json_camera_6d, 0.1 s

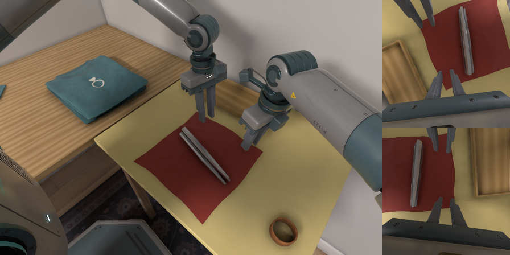R 170 43 606, -6 57 82, 82 -44 36, 25. L 49 -39 683, 10 73 68, -82 44 -36, 25. Base. Camera 1343, -3 -65 -76
{"right": {"position": [0.170, 0.043, 0.606], "rotation": [-0.566, -0.696, 0.441, 0.822, -0.439, 0.363], "gripper": 0.025}, "left": {"position": [0.049, -0.039, 0.683], "rotation": [0.560, 0.524, -0.642, -0.823, 0.441, -0.358], "gripper": 0.025}, "base": [0.000, 0.000, 0.000]}

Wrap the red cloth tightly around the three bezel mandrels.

{"right": {"position": [0.173, 0.043, 0.606], "rotation": [-0.568, -0.696, 0.440, 0.822, -0.446, 0.355], "gripper": 0.025}, "left": {"position": [0.051, -0.038, 0.683], "rotation": [0.560, 0.520, -0.645, -0.822, 0.444, -0.356], "gripper": 0.025}, "base": [0.000, 0.000, 0.000]}
